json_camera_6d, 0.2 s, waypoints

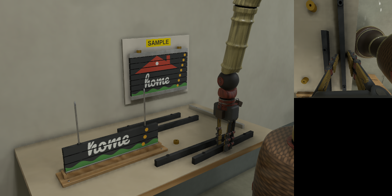R 325 195 1107, 2 96 29, 60 22 -77, 32. Base. Camera 538, -2 -96 -29
{"arm": {"position": [0.325, 0.195, 1.107], "rotation": [0.797, -0.190, 0.574, 0.604, 0.219, -0.766], "gripper": 0.032}, "base": [0.000, 0.000, 0.000]}

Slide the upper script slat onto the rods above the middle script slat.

{"arm": {"position": [0.325, 0.195, 1.107], "rotation": [0.796, -0.190, 0.574, 0.604, 0.220, -0.766], "gripper": 0.000}, "base": [0.000, 0.000, 0.000]}
